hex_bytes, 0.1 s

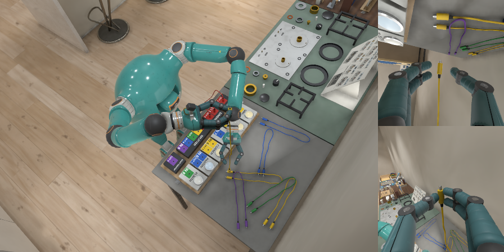R 14 806 484, 98 9 19, 19 -1 -98, 6, tips 0 -12 145, 12 12 146, -12 12 146. L 26 1351 521, -12 51 -85, 99 1 -13, 36, tips 0 27 146, 12 -26 147, -12 -26 147. Base. Camera 1475, -12 87 48, 99 13 0

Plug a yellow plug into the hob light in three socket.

800800800800800800FFF8008008008008008008008008007BC7EA85C7F9812843BF98007D67FF8008257FF8008187FC800800800
